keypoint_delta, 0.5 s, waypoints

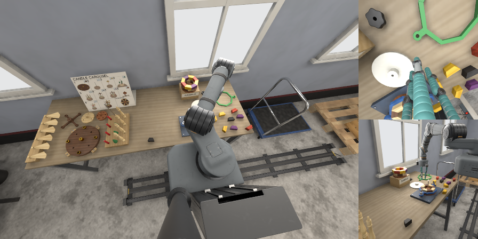R 282 872 620, 0 100 -1, 95 0 30, 36. Base. Camera 938, 0 89 46, 100 0 0

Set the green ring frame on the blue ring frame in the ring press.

R500500500500499499500499499 B501386501
